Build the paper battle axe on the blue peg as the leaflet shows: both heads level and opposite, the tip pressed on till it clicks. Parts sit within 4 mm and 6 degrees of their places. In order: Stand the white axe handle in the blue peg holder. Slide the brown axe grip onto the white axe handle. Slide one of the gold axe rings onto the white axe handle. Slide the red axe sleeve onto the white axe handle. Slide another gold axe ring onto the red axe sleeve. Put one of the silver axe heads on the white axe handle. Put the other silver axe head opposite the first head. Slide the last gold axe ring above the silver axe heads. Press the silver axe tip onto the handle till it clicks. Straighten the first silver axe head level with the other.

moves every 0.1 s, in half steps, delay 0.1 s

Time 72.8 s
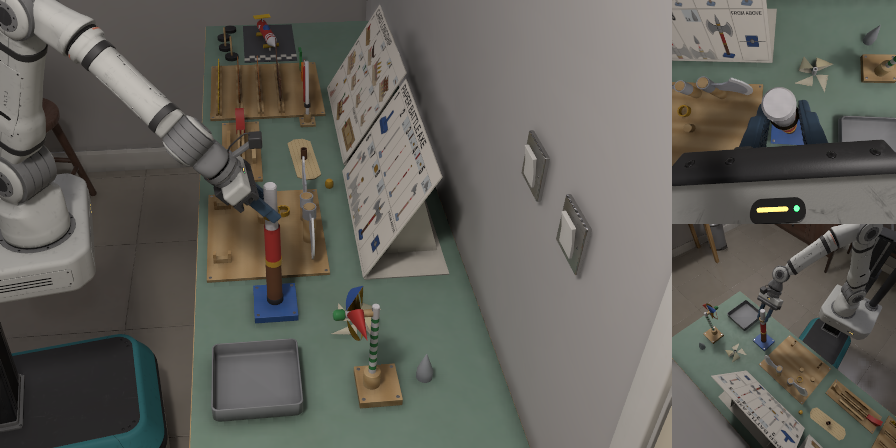C538 R476727561561578515523500403032e367635589

R500526500500500500517
R500512500
hold
hold
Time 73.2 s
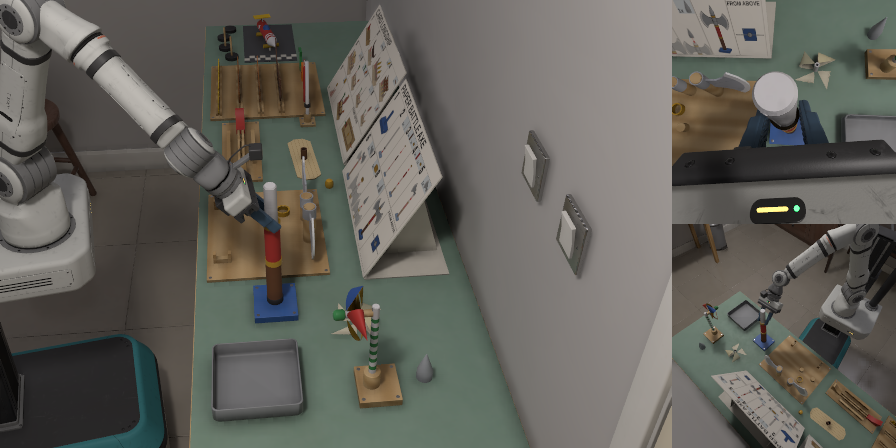C538 R475733561561578515523500403038e369636588

hold
hold
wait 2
R475494493
R448488489
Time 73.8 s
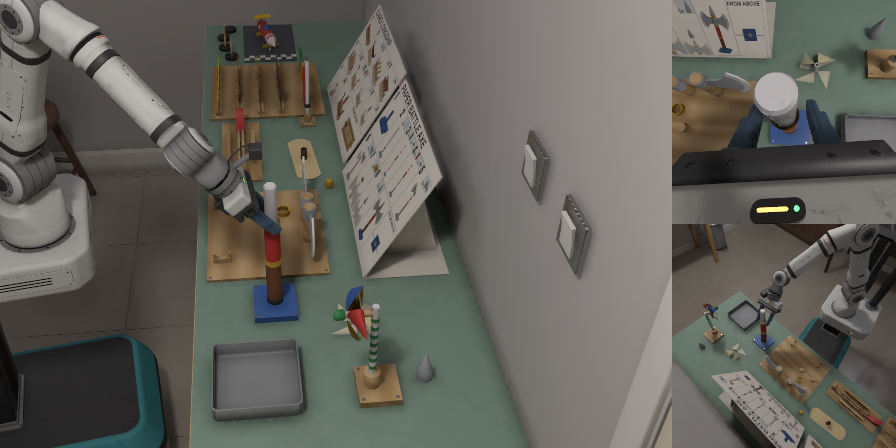C538 R475733561561578515523500403049e369636588

R429484496498496500500
R427486514498492502500
R434486548496484503500
R445484579494476503500
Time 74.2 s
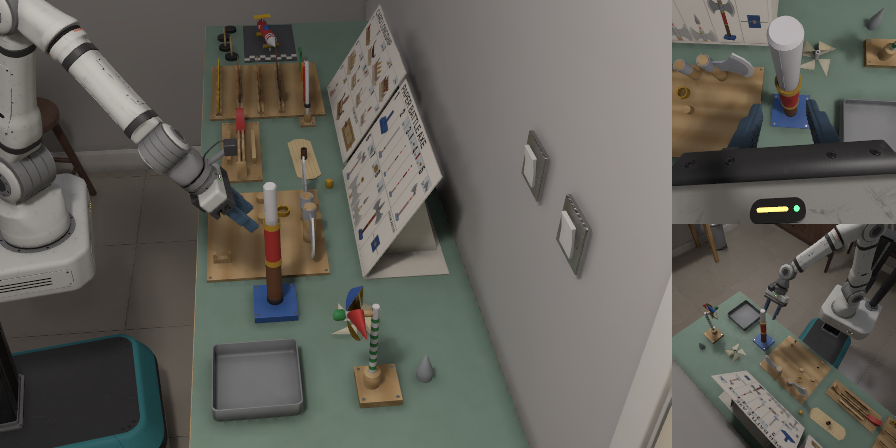C538 R463730561561578516526500403049e359633591

R466484600492468503500
R487484607494466501500
R509488608496464499500
R527492607496464499500
